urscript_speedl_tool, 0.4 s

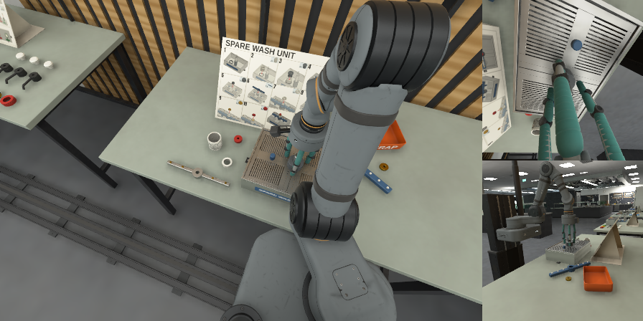R 180 663 370, 0 100 0, 63 0 -78, 66. Base. Camera 1579, 0 87 49, 100 0 0

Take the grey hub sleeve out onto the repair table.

speedl(in_tool([-0.001, -0.001, 0.008, 0.00, 0.00, 0.00]), a=5)
rq_move(124)
set_base([0.000, 0.000, 0.000])
